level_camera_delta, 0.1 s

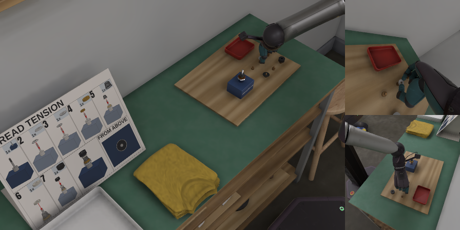R 335 1160 1267, 0 100 0, 16 0 99, 5, tips 17 32 107, 18 59 109, 6 45 62, -10 42 56, -22 42 51. Base. Camera 1186, 0 76 65, 100 0 0

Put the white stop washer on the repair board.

R502504500500500500495t501507496i501493496m500500500r500499501l501499501 B500500500
